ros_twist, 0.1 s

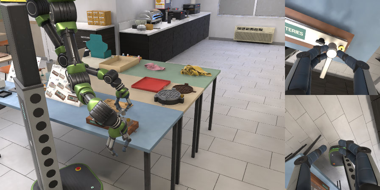R 70 -739 204, 0 0 -100, -100 4 0, 30, tips 0 -24 146, 12 23 147, -12 23 146. L 371 -297 149, 1 1 -100, 62 -78 0, 20, tips 0 19 144, 12 -19 147, -12 -19 146. Base. Camera -406 -1579 902, 54 74 -40, 80 -60 -2

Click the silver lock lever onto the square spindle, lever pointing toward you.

right_twist: {linear: {x: 0.000, y: 0.000, z: 0.000}, angular: {x: 0.00, y: 0.00, z: 0.00}}
right_gripper: {position: 0.030}
right_thumb: {thumb_x: 0.000, thumb_y: 0.000, thumb_z: 0.000}
right_index: {index_x: 0.000, index_y: 0.000, index_z: 0.000}
right_middle: {middle_x: 0.000, middle_y: 0.000, middle_z: 0.000}
left_twist: {linear: {x: 0.000, y: 0.000, z: 0.000}, angular: {x: 0.00, y: 0.00, z: 0.00}}
left_gripper: {position: 0.006}
left_thumb: {thumb_x: 0.000, thumb_y: 0.000, thumb_z: 0.000}
left_index: {index_x: 0.000, index_y: 0.000, index_z: 0.000}
left_middle: {middle_x: 0.000, middle_y: 0.000, middle_z: 0.000}
cmd_vel: {linear: {x: 0.000, y: 0.000}, angular: {z: 0.00}}
